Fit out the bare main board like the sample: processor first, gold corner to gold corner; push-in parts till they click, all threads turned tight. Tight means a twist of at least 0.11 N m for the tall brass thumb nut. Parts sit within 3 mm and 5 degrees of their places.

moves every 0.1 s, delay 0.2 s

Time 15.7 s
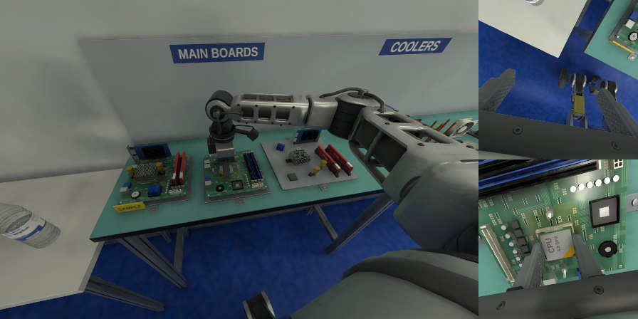C542 R488596343500600500519500402038e559539328 L388546281500600500592500540110e374518216

R500501500
hold
hold
R500501500500500500510
R500501500500500500508
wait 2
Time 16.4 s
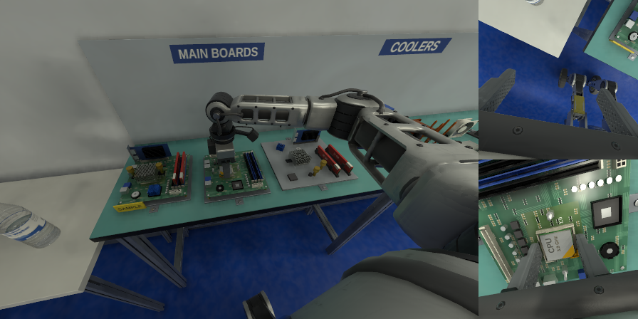C542 R488597344500600500519500402048e558540328 L388546281500600500592500540110e374518216

R501495500
R502486500
R512481503e512489499
R529484508e527489496
R541490511500499500500e535493493 L500500500
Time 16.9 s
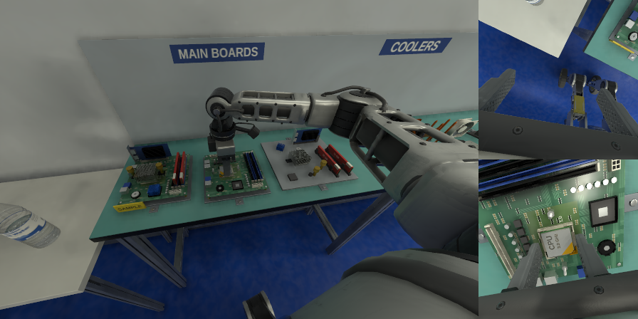C542 R489593344500600500519500402046e559539328 L388546281500600500592500540110e374518216

R546495513e537497490
R547497513500499500500e538498487
R548498512e537496485
R547499512499499500528
R547499513
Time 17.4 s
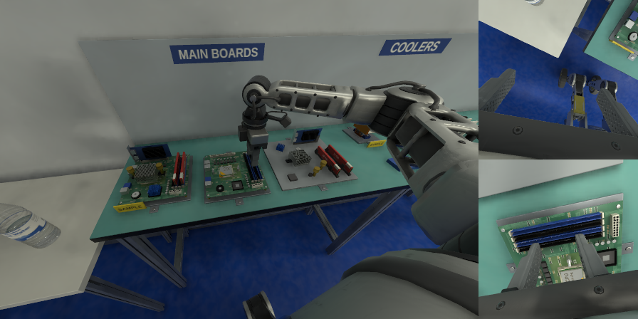C542 R513589349500600501520501402046e577535323 L388545281500600500592500539110e374517215

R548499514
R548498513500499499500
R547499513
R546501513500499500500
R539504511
